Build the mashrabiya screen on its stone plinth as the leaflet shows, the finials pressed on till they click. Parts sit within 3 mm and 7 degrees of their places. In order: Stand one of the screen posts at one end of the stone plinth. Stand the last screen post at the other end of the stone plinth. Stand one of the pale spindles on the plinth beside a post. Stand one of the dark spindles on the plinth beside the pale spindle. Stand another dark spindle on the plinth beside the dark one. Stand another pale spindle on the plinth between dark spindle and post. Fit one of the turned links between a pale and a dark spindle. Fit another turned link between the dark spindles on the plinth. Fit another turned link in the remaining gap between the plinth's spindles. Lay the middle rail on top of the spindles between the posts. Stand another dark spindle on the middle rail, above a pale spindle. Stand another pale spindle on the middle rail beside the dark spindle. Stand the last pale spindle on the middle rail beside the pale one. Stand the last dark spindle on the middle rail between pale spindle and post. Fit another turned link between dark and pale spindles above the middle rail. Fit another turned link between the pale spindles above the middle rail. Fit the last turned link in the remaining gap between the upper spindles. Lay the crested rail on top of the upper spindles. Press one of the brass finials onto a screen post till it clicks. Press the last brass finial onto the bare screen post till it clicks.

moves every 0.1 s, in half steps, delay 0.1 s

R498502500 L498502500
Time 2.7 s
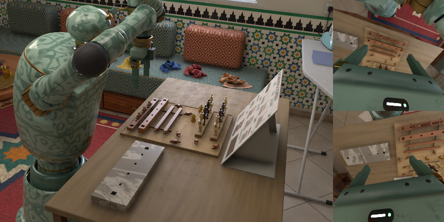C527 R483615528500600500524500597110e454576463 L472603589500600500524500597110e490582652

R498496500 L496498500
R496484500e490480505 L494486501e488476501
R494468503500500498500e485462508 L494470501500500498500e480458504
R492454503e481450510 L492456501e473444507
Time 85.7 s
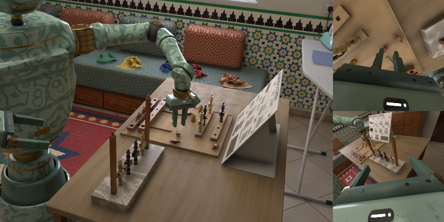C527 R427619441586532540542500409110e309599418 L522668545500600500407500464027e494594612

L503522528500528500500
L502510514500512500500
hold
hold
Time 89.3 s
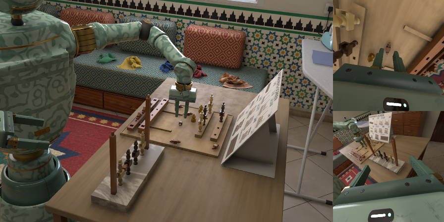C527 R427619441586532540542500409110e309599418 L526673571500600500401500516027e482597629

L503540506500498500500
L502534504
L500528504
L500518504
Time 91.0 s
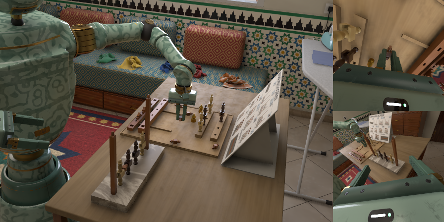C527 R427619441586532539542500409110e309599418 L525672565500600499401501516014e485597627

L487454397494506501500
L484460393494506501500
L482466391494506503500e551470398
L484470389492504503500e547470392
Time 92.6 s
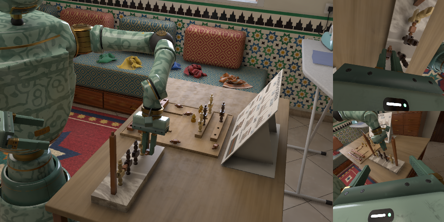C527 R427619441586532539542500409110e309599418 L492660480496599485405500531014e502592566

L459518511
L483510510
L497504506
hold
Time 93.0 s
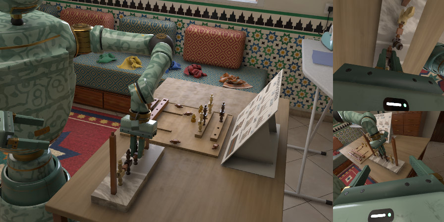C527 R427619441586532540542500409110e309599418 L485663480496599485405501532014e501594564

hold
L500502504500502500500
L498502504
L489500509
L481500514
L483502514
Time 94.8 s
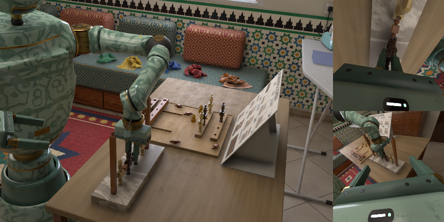C527 R427619441586532539542500409110e309599418 L481667482500600499405500532014e499593556

hold
hold
hold
L501504506
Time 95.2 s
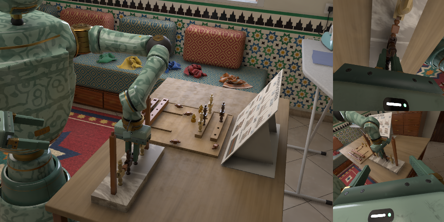C527 R427619441586532540542500409110e309599418 L481667482501600500405501532014e499593556

hold
hold
L501504506500500500513
hold
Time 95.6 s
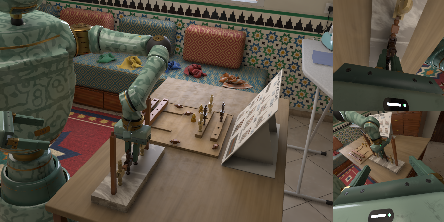C527 R427619441586532540542500409110e309599418 L481667482501600500405501532014e499593556

hold
hold
L500498504
L500480504
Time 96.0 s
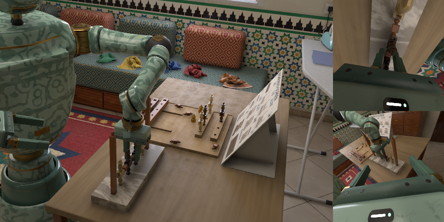C527 R427619441586532540542500409110e309599418 L481667483501600500405501532027e499593556

L500456504
L502432504498500500500
L502418504496502500500
L509404505494504501500
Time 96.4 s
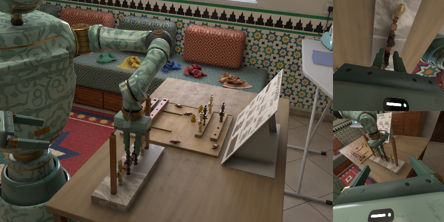C527 R427619441586532540542500409110e309599418 L481657483501600499405501532027e500588557

L517400512496506500500
L545418527498510496500
L573444544501512494500
L595476556505514493500
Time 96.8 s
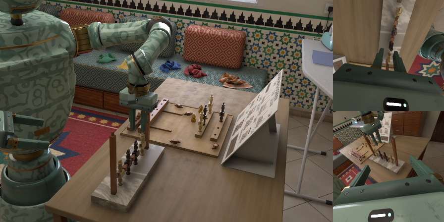C527 R427619441586532540542500409110e309599418 L487638486502600496407503538027e499578564

L601500559507514491500
L603516559507514491500
L601526557505514491500
L599536558501514494500
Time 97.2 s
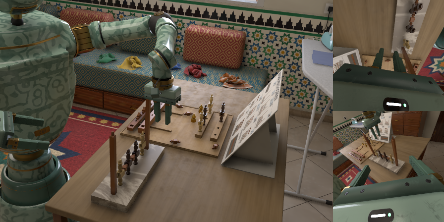C527 R427619441586532540542500409110e309599418 L508637497507600500412506547027e500576574

L595544558499514494500
L593550556498512496500
L588556555496512498500
L584560553496510498500
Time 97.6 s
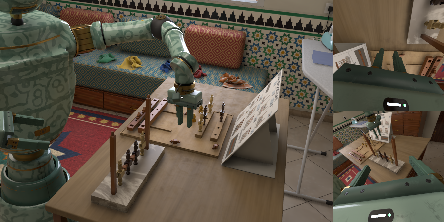C527 R427619441586532539542500409110e309599418 L527646508509600498417509555027e501581582

L580564554494508499500
L578566554494508501500
L578566554494508501500
L576564554496508500500
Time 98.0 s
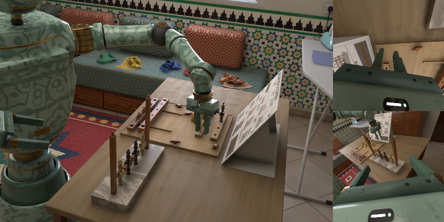C527 R427619441586532539542500409110e309599418 L544659519508599494421510560027e502589587

L570560553498508498500
L555548542498506498500
L539534530498504498500
L520520516
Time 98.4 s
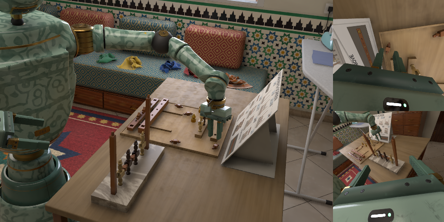C527 R427619441586532539542500409110e309599418 L558669528508599492424512564027e502596585

L507508507
hold
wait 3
L500504500
L500504498
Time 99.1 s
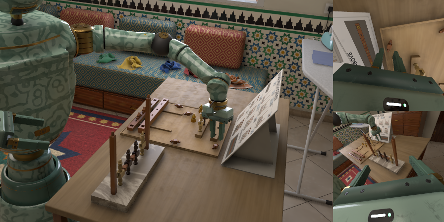C527 R427619441586532540542500409110e309599418 L559671529509599492424512564027e502598584

hold
hold
hold
L500522502500500498496
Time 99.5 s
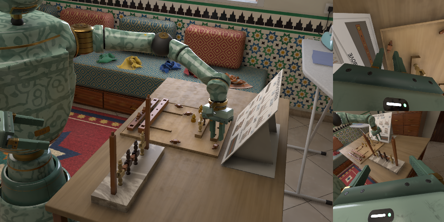C527 R427619441586532540542500409110e309599418 L559671529509599492424512564027e502598584

L500540500
L500548500
L500540502
L500526502500502500500
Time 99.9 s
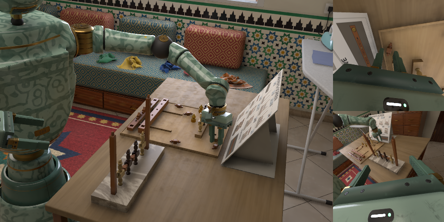C527 R427619441586532540542500409110e309599418 L559677529510599492424513564027e502601582

hold
L500504502
hold
hold
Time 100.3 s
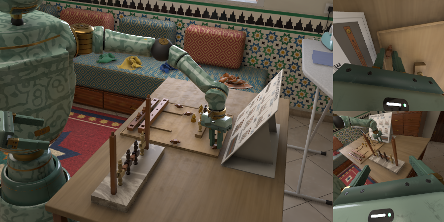C527 R427619441586532540542500409110e309599418 L559680528510599492425513565023e502603581

hold
L500502502500500500477
hold
hold
hold
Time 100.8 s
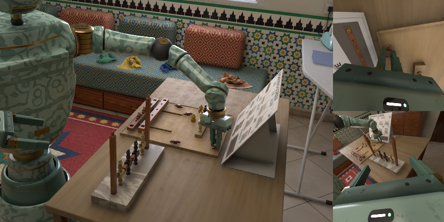C527 R427619441586532540542500409110e309599418 L559679528510599492425513565014e502602582

L498492502
L498470500500498500500
L485452488502494500500
L460446468506490499500e503450475
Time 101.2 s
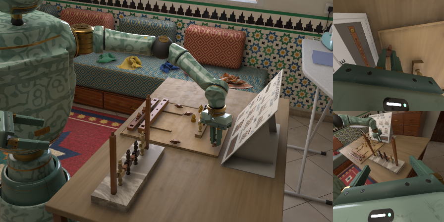C527 R427619441586532540542500409110e309599418 L559675528511599492424513564014e502601583

L441450454508488499500e504448463
L428458446508490501500
L419464442508490503500
L415470441506490501500
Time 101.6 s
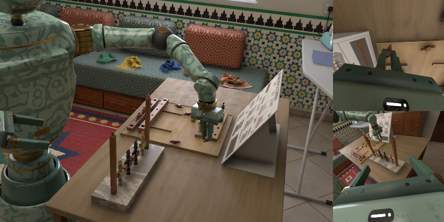C527 R427619441586532540542500409110e309599418 L548666519512599498420511559014e502592583

L413474441506488501500
L411480441506484503500
L410486445508482503500
L406492448508482503500
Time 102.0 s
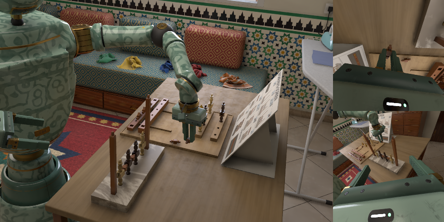C527 R427619441586532540542500409110e309599418 L528660505510599505414506550014e502587576

L402496454506482503500
L399502461506484503500
L398508471506484503500
L400512485506486501500
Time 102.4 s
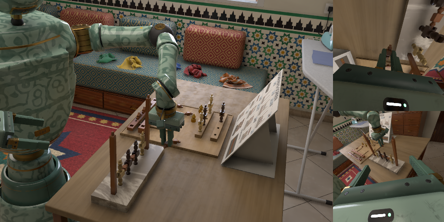C527 R427619441586532540542500409110e309599418 L507659495508599511408503539014e501585566

L414512501504488502500
L435510513504490502500
L459508514
L483506510
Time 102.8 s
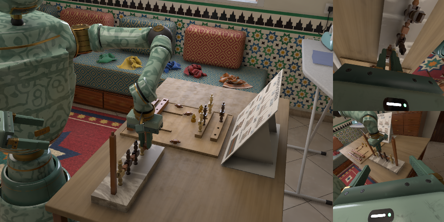C527 R427619441586532540542500409110e309599418 L491661495506599515405501532014e500585561

hold
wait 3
L501502506
hold
L503502506
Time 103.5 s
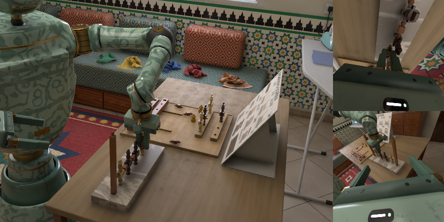C527 R427619441586532540542500409110e309599418 L490661495506599515405501532014e500586561

hold
hold
hold
L489500509500498502500
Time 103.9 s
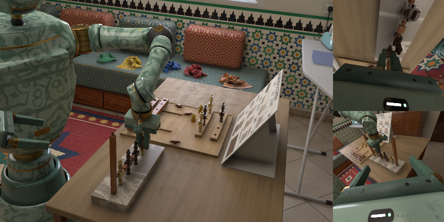C527 R427619441586532540542500409110e309599418 L490662495506599515405501532014e500586561

L477500515500496502500
L479502514
L489504511
L497508506
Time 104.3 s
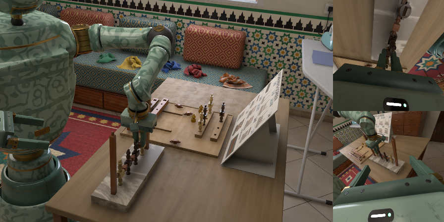C527 R427619441586532540542500409110e309599418 L486661497505599515405500530014e500586562

L500510504
L500510502
L500508500498500500500
L500510500490500503500
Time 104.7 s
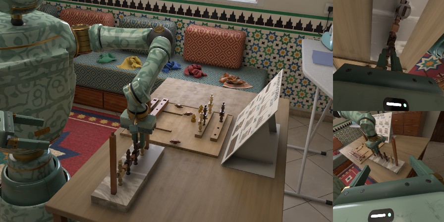C527 R427619441586532540542500409110e309599418 L486663497504599516405500530014e500586561

L502512502482500504500
L503514508479500506500
L501514508481500506500
L501510506486500504500
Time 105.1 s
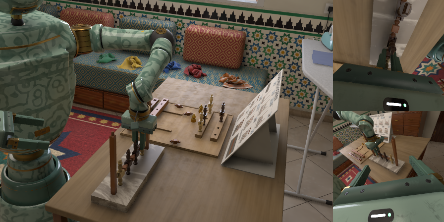C527 R427619441586532540542500409110e309599418 L486665497501600504405500530014e502589567

hold
hold
hold
L502502504500500500526
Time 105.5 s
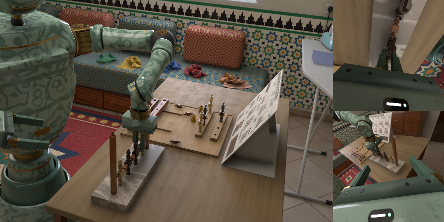C527 R427619441586532540542500409110e309599418 L486666497500600500405500530014e502591571

hold
hold
hold
L501498506
L501480506
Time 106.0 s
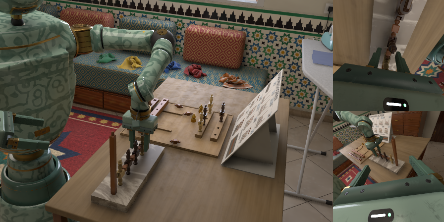C527 R427619441586532540542500409110e309599418 L486666497500600500405500530040e502591571

L500456504
L502432504
L502414504500502502500
L502400504498504502500
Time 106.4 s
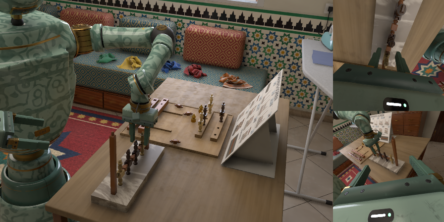C527 R427619441586532540542500409110e309599418 L486659497500600500405500530040e502587572

L504392504498504500500
L509388507498504500500
L518388514498506500500
L535400530498508502500
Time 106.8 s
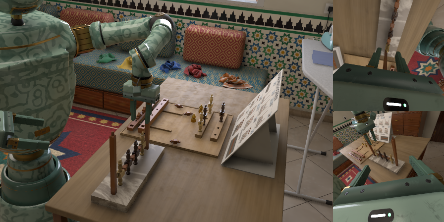C527 R427619441586532540542500409110e309599418 L487635497500600498406500533040e500576576

L553418546498510502500
L569448565500510500500
L577476580500512500500
L567512593500510500500e494500537
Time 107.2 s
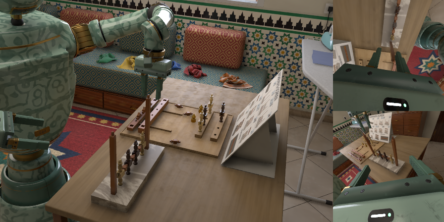C527 R427619441586532540542500409110e309599418 L494618503498600496408500538040e498570586

L547538599498506500500e495516547
L523560600496504500500e493528551
L505572598496502502500e492538551
L494578593496500502500
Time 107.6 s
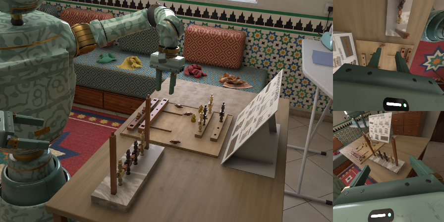C527 R427619441586532540542500409110e309599418 L505621521498600494410500544040e495576605

L488578590496498502500
L484578590498496502500
L486576592500496500500
L486574594502496500500
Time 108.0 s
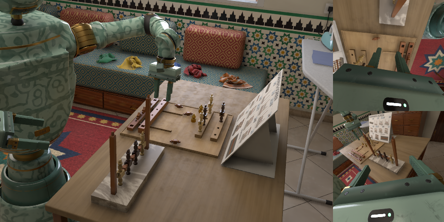C527 R427619441586532540542500409110e309599418 L503639542496600491410500543040e487590623

L484570596504494498500
L485568598508492497500
L485566600510490497500e461530528
L487564598510490497500
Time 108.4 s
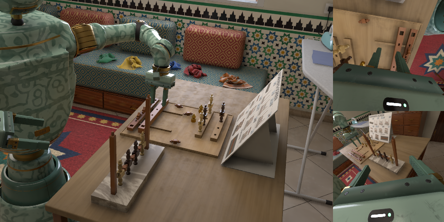C527 R427619441586532540542500409110e309599418 L500654561498600493408501540040e474602637

L488558594508490497500
L490546578506492497500
L494532555504494500500
L499518528502496500500
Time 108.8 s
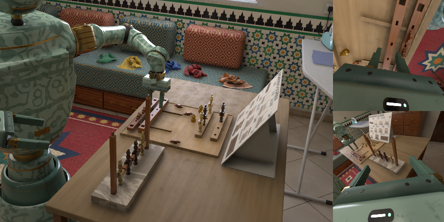C527 R427619441586532540542500409110e309599418 L497666580500600498406500533040e458608646

hold
hold
hold
hold
hold
